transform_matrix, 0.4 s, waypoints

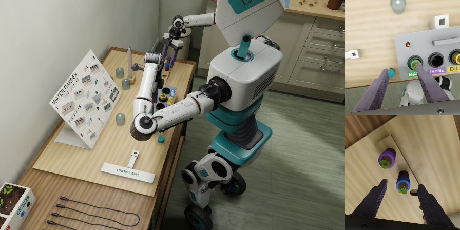R 583 -90 81, 3 25 -97, -99 12 0, 66. L 290 321 191, 0 -1 -100, 51 -86 1, 60. Base. Camera -416 1030 1148, 45 -54 -71, -73 -68 6
right matrix: -0.115 -0.993 0.029 0.583 -0.960 0.119 0.255 -0.090 -0.256 0.001 -0.967 0.081; gripper: 0.066
left matrix: 0.861 0.509 -0.001 0.290 0.509 -0.861 -0.008 0.321 -0.004 0.006 -1.000 0.191; gripper: 0.060
base: 0.000 0.000 0.000

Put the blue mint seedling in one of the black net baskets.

right matrix: -0.116 -0.993 0.030 0.583 -0.960 0.120 0.254 -0.090 -0.256 0.001 -0.967 0.081; gripper: 0.027
